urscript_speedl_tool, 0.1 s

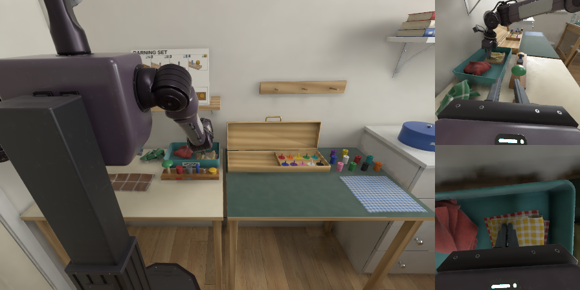R -105 656 1106, 1 98 21, 100 0 -2, 2. L -423 533 918, 92 34 18, 16 7 -98, 27. Base. Camera 1482, -1 48 88, 100 2 0

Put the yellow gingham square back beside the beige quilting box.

speedl(in_tool([0.004, 0.008, -0.051, -0.03, 0.17, 0.00]), a=5) # right
rq_move(243) # right
speedl(in_tool([0.000, 0.000, 0.000, 0.00, 0.00, 0.00]), a=5) # left
rq_move(193) # left
set_base([0.000, 0.000, 0.00])
